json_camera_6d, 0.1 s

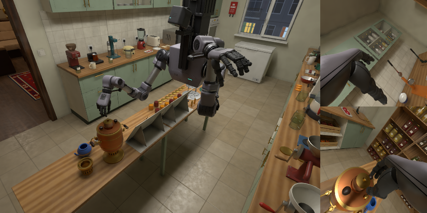R -366 46 1185, -7 84 54, -22 51 -83, 34, tips 15 22 125, 23 71 125, 5 71 125, -11 40 66, -27 38 59. L 245 -99 615, 32 94 -14, -10 18 98, 96, tips 15 12 123, 26 -105 124, 5 -106 125, -16 -106 122, -40 -102 103. Base. Camera 1117, 4 -83 -55
{"right": {"position": [-0.366, 0.046, 1.185], "rotation": [0.973, 0.175, -0.150, -0.220, 0.514, -0.829], "gripper": 0.034, "thumb": [0.015, 0.022, 0.125], "index": [0.023, 0.071, 0.125], "middle": [0.005, 0.071, 0.125], "ring": [-0.011, 0.040, 0.066], "little": [-0.027, 0.038, 0.059]}, "left": {"position": [0.245, -0.099, 0.615], "rotation": [-0.942, 0.299, -0.155, -0.105, 0.179, 0.978], "gripper": 0.096, "thumb": [0.015, 0.012, 0.123], "index": [0.026, -0.105, 0.124], "middle": [0.005, -0.106, 0.125], "ring": [-0.016, -0.106, 0.122], "little": [-0.040, -0.102, 0.103]}, "base": [0.000, 0.000, 0.000]}

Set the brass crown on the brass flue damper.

{"right": {"position": [-0.370, 0.033, 1.191], "rotation": [0.979, 0.159, -0.131, -0.195, 0.511, -0.837], "gripper": 0.036, "thumb": [0.015, 0.021, 0.124], "index": [0.022, 0.072, 0.125], "middle": [0.005, 0.072, 0.125], "ring": [-0.011, 0.040, 0.066], "little": [-0.027, 0.037, 0.059]}, "left": {"position": [0.245, -0.099, 0.615], "rotation": [-0.941, 0.299, -0.155, -0.105, 0.179, 0.978], "gripper": 0.096, "thumb": [0.015, 0.012, 0.123], "index": [0.026, -0.105, 0.124], "middle": [0.005, -0.106, 0.125], "ring": [-0.016, -0.106, 0.122], "little": [-0.040, -0.102, 0.103]}, "base": [0.000, 0.000, 0.000]}
